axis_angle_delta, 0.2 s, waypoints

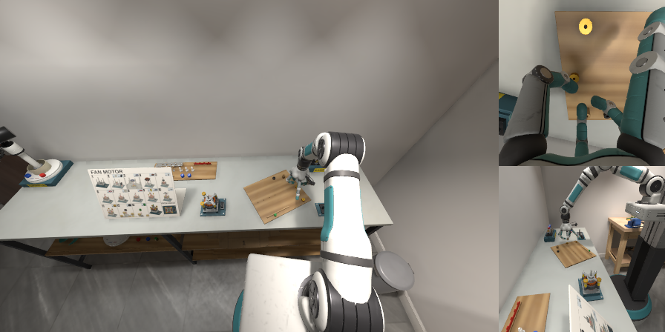R 669 -17 920, -1 1 -100, 34 94 0, 30, tips 0 -23 132, 112 -36 130, 13 19 132, -14 19 132, -113 -37 129. Base. Camera 21 196 1809, 64 8 -76, 12 -99 0

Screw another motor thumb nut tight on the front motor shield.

position: 0.8 -1.9 -2.5; rotation: -0.18 -0.21 -0.96 2.5; gripper: 3.0; thumb: 0.0 0.0 0.0; index: 0.3 -0.1 -0.3; middle: 0.0 0.0 0.0; ring: 0.0 0.0 0.0; little: 0.0 0.0 0.0
base: 0.0 0.0 0.0
